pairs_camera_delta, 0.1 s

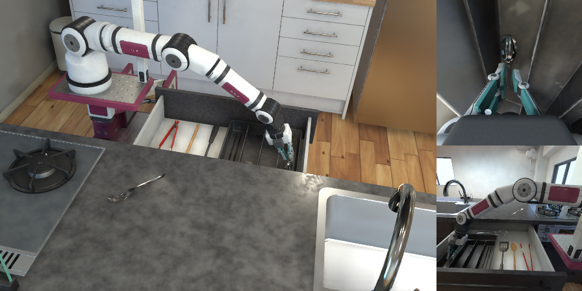R 259 35 1688, 37 62 69, -92 14 37, 13. Camera 1803, 3 -77 -64

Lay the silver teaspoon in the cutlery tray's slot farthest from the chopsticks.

position x=-13 y=-31 z=-21 rotation rx=+0.0 ry=+0.0 rz=-0.1 grip=+1
